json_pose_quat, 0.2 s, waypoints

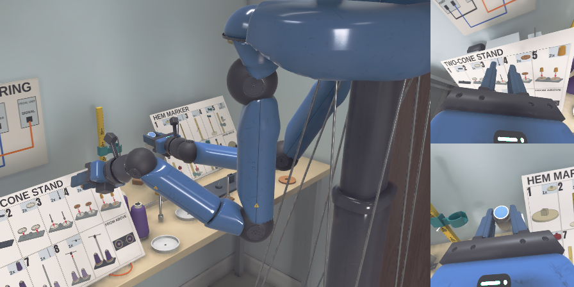R 728 -17 214, 99 -9 -5, -9 -100 4, 35. L 465 441 273, 87 23 -44, -3 -87 -50, 27. Base. Camera -564 1035 822, 63 -69 -36, -73 -68 1
{"right": {"position": [0.728, -0.017, 0.214], "rotation": [0.046, 0.724, -0.019, 0.688], "gripper": 0.035}, "left": {"position": [0.465, 0.441, 0.273], "rotation": [0.218, -0.837, 0.141, -0.482], "gripper": 0.027}, "base": [0.000, 0.000, 0.000]}

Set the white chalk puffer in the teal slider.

{"right": {"position": [0.746, 0.027, 0.243], "rotation": [0.046, 0.736, -0.018, 0.675], "gripper": 0.000}, "left": {"position": [0.464, 0.441, 0.273], "rotation": [0.218, -0.836, 0.142, -0.483]}}
